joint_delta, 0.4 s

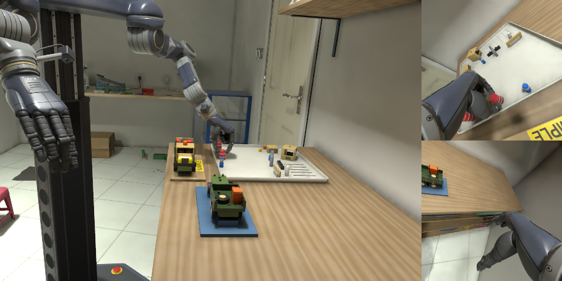R joints 79 40 -65 128 40 -98 16, 400 -287 203, 0 0 -100, 100 0 0, 96, tips 15 -12 123, 21 106 124, 4 106 125, -13 107 122, -28 104 102. L joints 104 78 -136 123 8 -60 99, 303 398 43, 0 0 -100, -73 -69 0, 11, tips 15 -27 124, 16 -63 125, 7 -44 74, -10 -40 66, -21 -39 60. Torso joints 631. Base. Camera 928 -538 387, -57 78 -27, 80 60 6

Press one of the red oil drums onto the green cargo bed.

R501499499500499501499500 L482546510525529499523489t502479494i503518494m500500495r500500495l501499496
